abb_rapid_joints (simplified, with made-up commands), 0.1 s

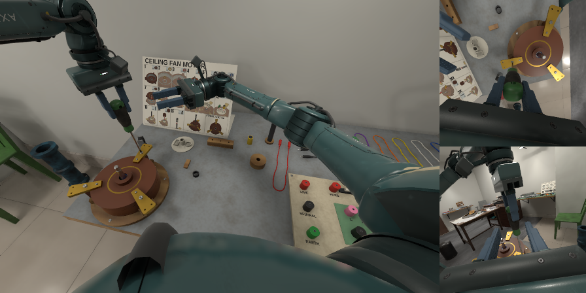R joints 70 20 -65 51 -26 72 -90, 578 5 253, -14 99 0, 99 14 1, 48. L joints 116 17 -116 66 -60 85 72, 561 113 251, 0 0 -100, -50 87 0, 32. Torso joints 397. Base. Head -18 46. Camera 105 -26 507, 66 -22 -72, -32 -95 0
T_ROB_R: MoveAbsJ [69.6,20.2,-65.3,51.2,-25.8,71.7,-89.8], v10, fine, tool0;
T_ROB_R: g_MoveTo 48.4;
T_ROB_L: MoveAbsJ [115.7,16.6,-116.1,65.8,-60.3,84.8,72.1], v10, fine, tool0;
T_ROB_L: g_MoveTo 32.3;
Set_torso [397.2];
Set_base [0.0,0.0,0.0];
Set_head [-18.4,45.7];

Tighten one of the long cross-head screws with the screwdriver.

T_ROB_R: MoveAbsJ [69.7,20.1,-65.3,51.0,-25.8,71.8,-89.7], v10, fine, tool0;
T_ROB_L: MoveAbsJ [114.1,17.2,-113.6,65.5,-62.6,85.9,40.8], v100, fine, tool0;
T_ROB_L: g_MoveTo 0.3;
Set_torso [396.2];
Set_base [0.1,0.1,0.0];
